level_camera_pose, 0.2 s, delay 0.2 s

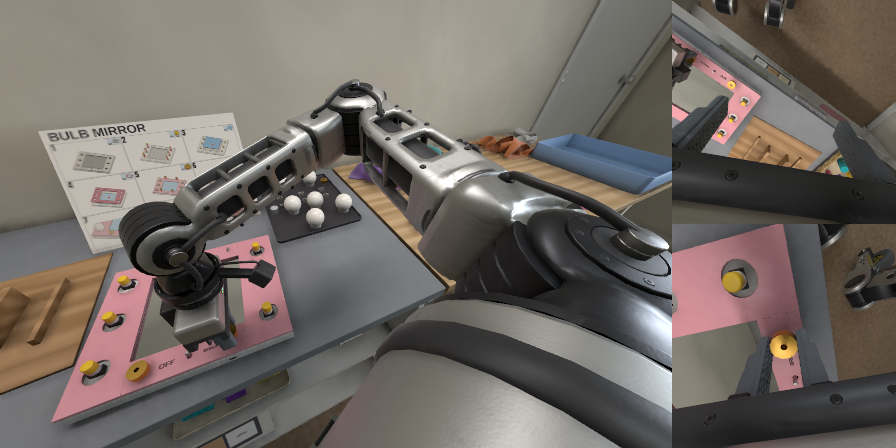R -176 366 170, 0 100 0, 38 0 -92, 26. L -321 30 -62, 0 100 0, -68 0 -74, 110. Base. Head -48 39. Camera 426, 0 63 77, 100 0 0
R456591293500600500538500408026 L420508234500600500432500426110 B500500500 E500500

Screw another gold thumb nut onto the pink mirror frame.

R456594293500600500541500409000
